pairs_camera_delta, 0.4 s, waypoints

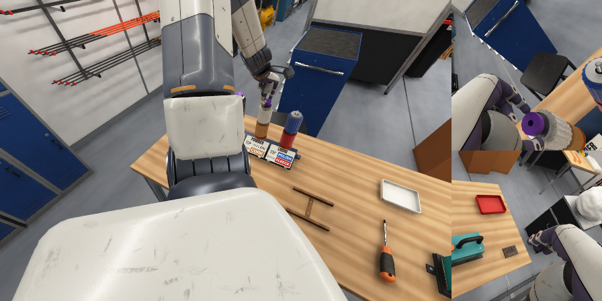R 576 201 81, 0 65 76, 98 -15 13, 96, tips 15 -12 123, 21 106 124, 4 106 125, -13 107 122, -28 104 102. L 161 -197 705, 0 65 76, -63 59 -51, 22, tips 15 -21 125, 15 -72 125, 7 -43 74, -10 -40 66, -21 -39 59. Base. Head 79 49. Camera 648, 0 -65 -76

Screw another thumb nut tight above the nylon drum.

R: position x=+1 y=+1 z=+0 | L: position x=+2 y=+1 z=-1 rotation rx=+0.1 ry=+0.1 rz=+0.2 grip=+1 thumb thumb_x=+0 thumb_y=+0 thumb_z=+0 index index_x=+0 index_y=+0 index_z=+0 middle middle_x=+0 middle_y=+0 middle_z=+0 ring ring_x=+0 ring_y=+0 ring_z=+0 little little_x=+0 little_y=+0 little_z=+0 | base forward=+0 left=+0 turn_left=+0.0 | head pan=-0.2 tilt=+0.0
